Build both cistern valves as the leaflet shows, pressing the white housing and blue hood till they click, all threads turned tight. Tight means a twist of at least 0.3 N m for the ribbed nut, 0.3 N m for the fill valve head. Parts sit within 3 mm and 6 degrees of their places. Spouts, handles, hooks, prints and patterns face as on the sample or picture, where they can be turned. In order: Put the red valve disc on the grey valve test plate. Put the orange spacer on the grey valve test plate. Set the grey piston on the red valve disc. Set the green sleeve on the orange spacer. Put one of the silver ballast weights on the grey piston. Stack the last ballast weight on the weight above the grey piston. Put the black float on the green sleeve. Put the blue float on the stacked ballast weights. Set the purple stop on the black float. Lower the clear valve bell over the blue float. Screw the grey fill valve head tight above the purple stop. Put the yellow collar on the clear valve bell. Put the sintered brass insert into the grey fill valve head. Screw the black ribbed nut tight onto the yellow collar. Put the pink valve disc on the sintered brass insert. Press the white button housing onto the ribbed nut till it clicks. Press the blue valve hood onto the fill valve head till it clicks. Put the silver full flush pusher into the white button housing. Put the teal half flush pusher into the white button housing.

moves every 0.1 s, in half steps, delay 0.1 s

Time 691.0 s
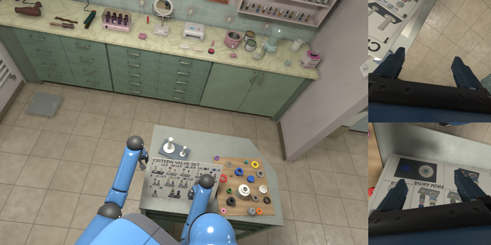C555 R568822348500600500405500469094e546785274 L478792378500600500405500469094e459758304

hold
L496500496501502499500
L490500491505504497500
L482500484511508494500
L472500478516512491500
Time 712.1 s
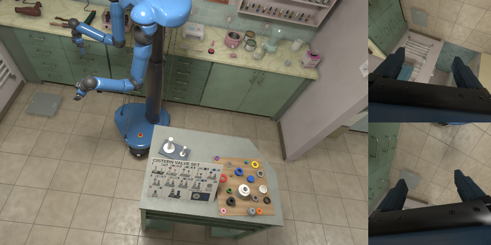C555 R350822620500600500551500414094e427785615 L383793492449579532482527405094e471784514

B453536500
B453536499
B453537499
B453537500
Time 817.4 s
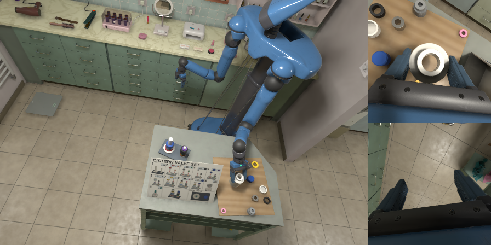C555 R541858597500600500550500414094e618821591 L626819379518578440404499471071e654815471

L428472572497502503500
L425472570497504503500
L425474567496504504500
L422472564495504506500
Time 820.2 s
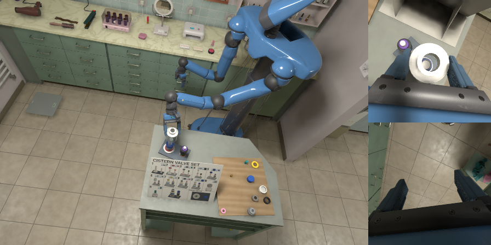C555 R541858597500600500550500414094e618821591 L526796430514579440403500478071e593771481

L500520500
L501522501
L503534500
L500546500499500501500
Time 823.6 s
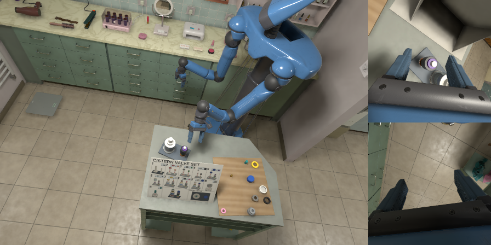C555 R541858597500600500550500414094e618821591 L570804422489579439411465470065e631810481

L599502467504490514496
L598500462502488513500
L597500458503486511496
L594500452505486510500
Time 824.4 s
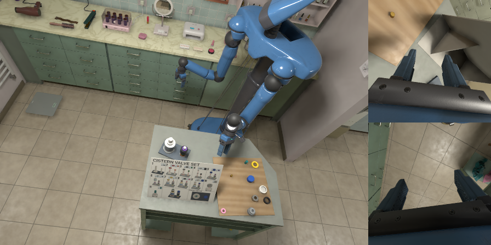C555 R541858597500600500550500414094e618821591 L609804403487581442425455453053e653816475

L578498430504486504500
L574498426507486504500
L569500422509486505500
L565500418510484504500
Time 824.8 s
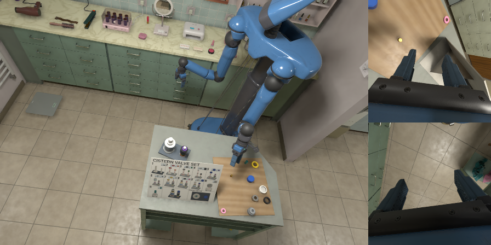C555 R541858597500600500550500414094e618821591 L628804385490584446433454442053e657814465

L563498417509484502500
L557498415511486502500
L553498413514486502500
L549498412514486502500
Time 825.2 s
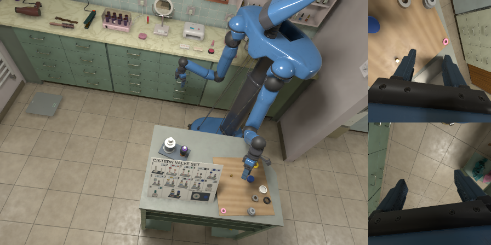C555 R541858597500600500550500414094e618821591 L639804368494588452440458432053e659806449

L546498410517488502500
L543496410520488502500
L540496413523486502500
L530498430527488500500
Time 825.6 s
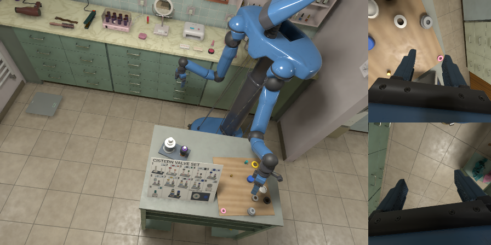C555 R541858597500600500550500414094e618821591 L650803348496594465448469421053e663791431

L521498452531494498500
L514498467532496497500
L510498474530496497500
L508498475524496497500
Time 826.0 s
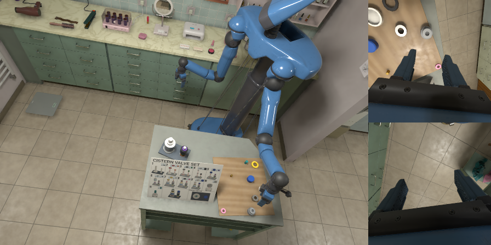C555 R541858596500600500550500414094e618821591 L654803338499599489452490413053e664771417

L509498478517496499500
L508498485508496500500
L507498493503498500500
L503500497
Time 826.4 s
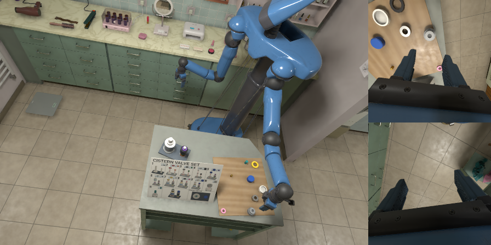C555 R541858596500600500550500414094e618821591 L657803333500600500455500411053e664759412

L501500499500500500500
hold
hold
hold
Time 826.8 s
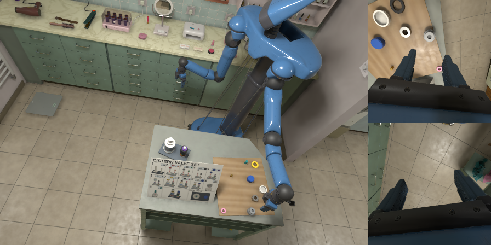C555 R541858597500600500550500414094e618821591 L657803333500600500455500411053e664758412

R500506500e500506500 L499506501e499504499
R500518500e500518500 L499518501e499516499
R501532501e500532500 L500530500e500530500
R500542500e500540500 L500542500e500540500
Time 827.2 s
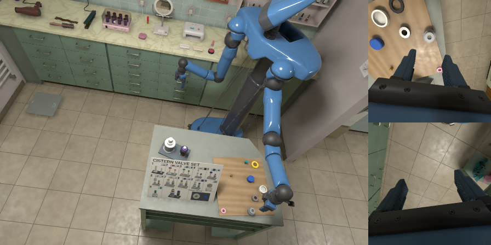C555 R541864597500600500550500414094e618825591 L657808333500600500455500411053e664762412

R500550500e503542500 L500552500e500544500
R500546500e503540500 L500548500e500542500
R500540500e500540500 L500538500e500538500
R500538500e500540500 L500536500e500538500
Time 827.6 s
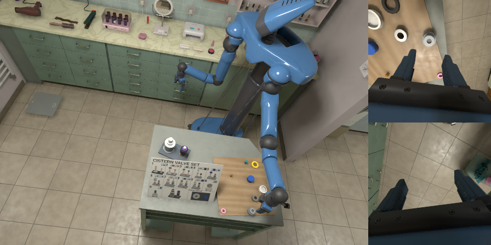C555 R541873596500600500550500414094e619834591 L657818333500600500455500411053e664771412

R500538500e500540500 L500538500e500538500
R500538500e500540500 L500538500e500538500
R500538500e500540500 L500538500e500540500
R500538500e500540500 L501538501e500540500
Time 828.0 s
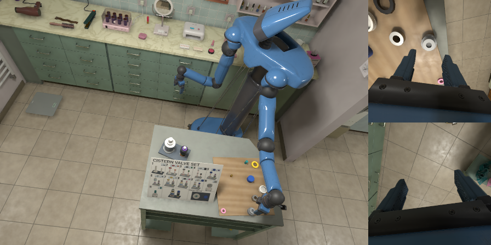C555 R541883596500600500550500414094e619843591 L656828333500600500455500411053e664780412

R499538501e500540500 L501538501e500540500
R499538501e500540500 L500538500e500538500
R500536500e500540500 L499536501e500538500
R500530500e497540500 L499530501e499536499
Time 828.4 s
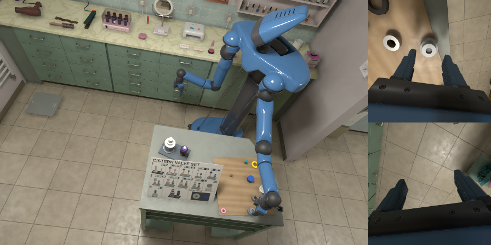C555 R541890597500600500550500414094e618852591 L657835333500600500455500411053e664789412

R500518500e497532500 L500518500e500526497
hold
hold
hold
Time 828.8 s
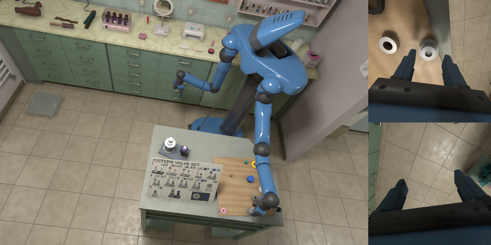C555 R541892596500600500550500414094e618856591 L656837333500600500455500411053e664792411

hold
hold
L500512503
L502524504
L502538504
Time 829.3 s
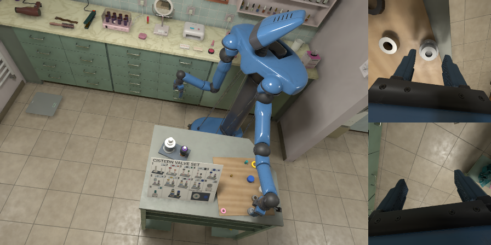C555 R541893597500600500550500414094e618856591 L657839334500600500455500411053e664794412

L501546501
L500542500
L500528500
L500512500
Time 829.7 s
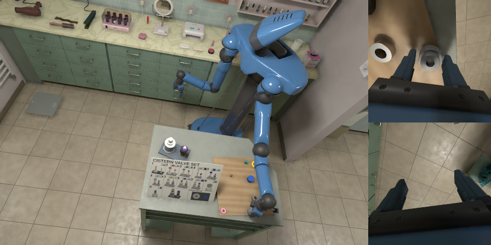C555 R541893596500600500550500414094e618856591 L657848334500600500455500411053e664796413

hold
L500500500
L500500500500500500494
hold
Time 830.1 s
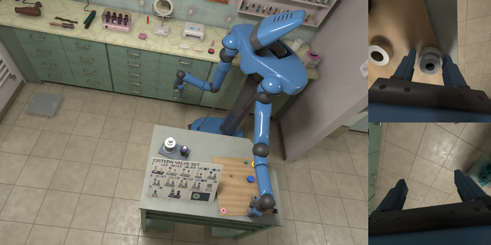C555 R541893597500600500550500414094e618856591 L657849334500600500455500411053e664796413

hold
L500500500500500500494
hold
L501500501500500500494
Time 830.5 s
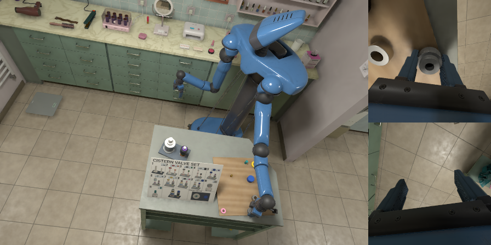C555 R541893597500600500550500414094e618856591 L657849334500600500455500411044e664796413

hold
L500500500500500500494
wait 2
R501498501 L500496500
R501490501e500490500 L500490500e500490500
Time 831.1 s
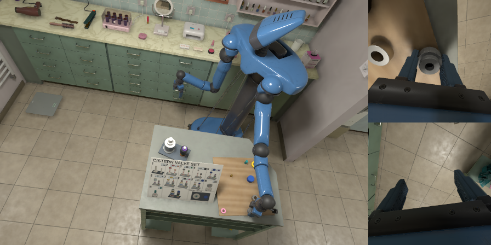C555 R541892597500600500550500414094e618856591 L657848334500600500455500411043e664796413

R500478500e500478500 L500478500e500478500
R500468500e500466500 L500466500e500466500
R500460500e500460500 L500458503e500460500
R500450500e497456500 L500450503e500456500
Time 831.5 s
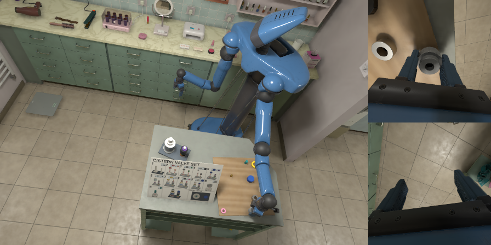C555 R541886597500600500550500414094e618849591 L657842334500600500455500411043e664790413

R500446500e497458500 L500446500e500454500
R500452500e497460500 L500452500e501456499
R500458500e500460500 L500458500e500458500
R500460500e500460500 L500458500e500458500
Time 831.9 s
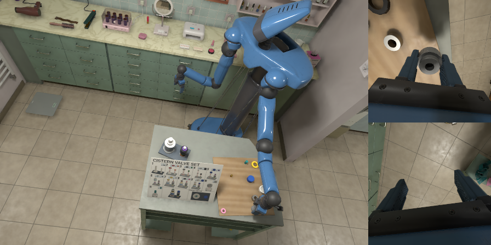C555 R541873596500600500550500414094e617840591 L657830334500600500455500411043e664780413

R500460500e500460500 L500456500e500458500
R500462500e500460500 L501460501e500460500
R501460501e500460500 L501460501e500460500
R501458501e500460500 L500460500e500460500
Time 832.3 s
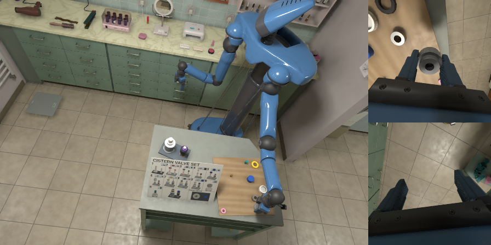C555 R541866596500600500550500414094e618831591 L657822334500600500455500411043e664771413

R500462500e500460500 L500462500e500460500
R500462500e500460500 L500462500e500460500
R500462500e500460500 L500460500e500460500
R499460501e500460500 L500458500e500460500
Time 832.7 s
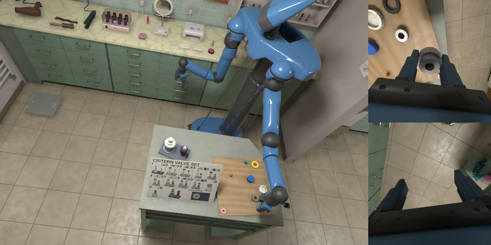C555 R541856596500600500550500414094e618822591 L657812334500600500455500411043e664762413

R499460501e500460500 L500458503e500460500
R500458500e500458500 L500458503e500458500
R500458500e500458500 L500458500e500456500
R501462501e503460500 L500462500e500458500
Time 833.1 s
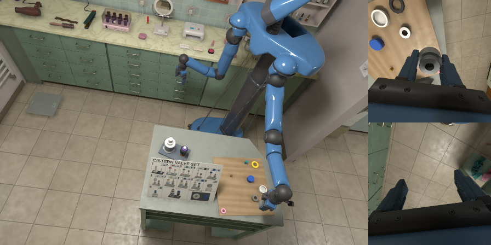C555 R541848597500600500550500414094e617812591 L657804334500600500455500411043e664753413

R501470501e503460500 L500470500e500462500
R500482500e503472500 L500480500e500472500
hold
hold
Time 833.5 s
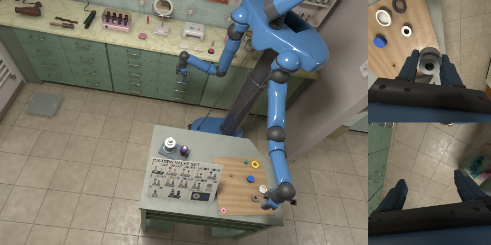C555 R541844597500600500550500414094e618806591 L657800334500600500455500411043e664747413

R500498500
hold
hold
L497498513497498500500
L493500523493496502500
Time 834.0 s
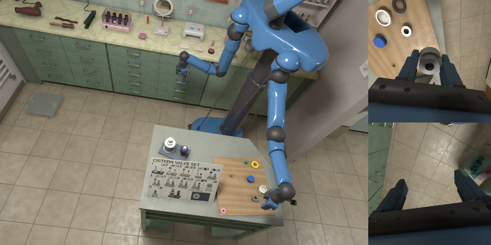C555 R541844597500600500550500414094e618807591 L656800334500600499455499411043e664750414

L489504530486494501500
L488502535479494503500
L484504548476492506500
L481504563475488507500
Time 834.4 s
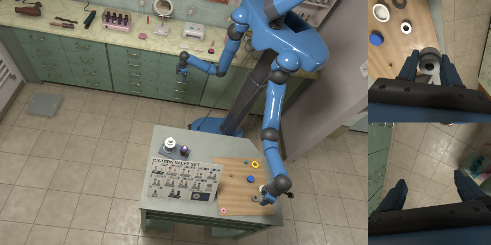C555 R541844597500600500550500414094e618807591 L654801343498599484460485410043e664771426

L473504578476486508500
L469504592481484510500
L465506597485482511500
L460508596488482513500
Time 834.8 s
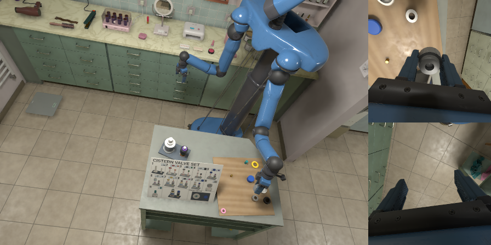C555 R541843597500600500550500414094e618807591 L647802362494595468473468409043e663790446

L455508596492482515500
L450508595494480516500
L443510591498480517500
L437510589501482520500
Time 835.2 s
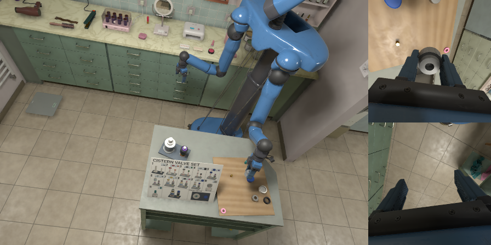C555 R541843597500600500550500414094e618807591 L636804383488592462491461408043e662800465

L430508585504482520500
L424508579507480519500
L416510573510480519500
L410510568514482518500
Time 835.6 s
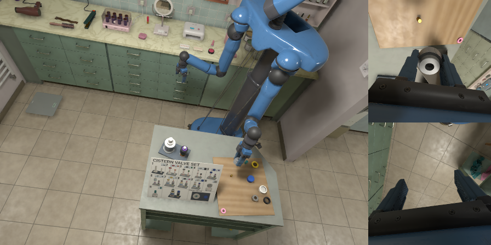C555 R541843597500600500550500414094e618807591 L620806401481591463510465407043e661803477

L404510559515482516500
L400510553515480516500
L398510546516480515500
L396508539518482510500
